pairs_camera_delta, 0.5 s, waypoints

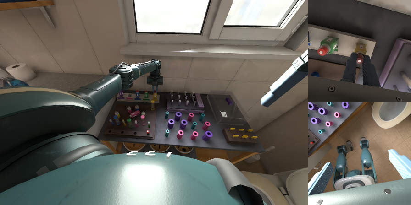R 267 17 171, 0 69 73, 85 39 -36, 110. L 7 -92 795, 0 68 73, 100 5 -5, 13. Base. Head 32 47. Camera 604, 0 -69 -73

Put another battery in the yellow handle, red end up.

R: position x=+0 y=+0 z=+0 | L: position x=+0 y=+0 z=+0 rotation rx=+0.2 ry=+0.1 rz=-0.1 grip=+24 | base forward=+0 left=+0 turn_left=+0.0
